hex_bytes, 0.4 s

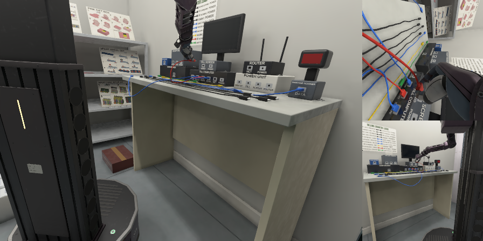R 51 -39 947, 59 73 33, -49 0 87, 7, tips 12 26 104, 14 54 105, 5 38 52, -9 36 47, -18 35 43. Base. Camera 939, 2 31 95, 100 -6 0

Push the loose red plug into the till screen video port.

6D38CAA3776C87C731FFF800800800800800800800800800800800800800800800800800800
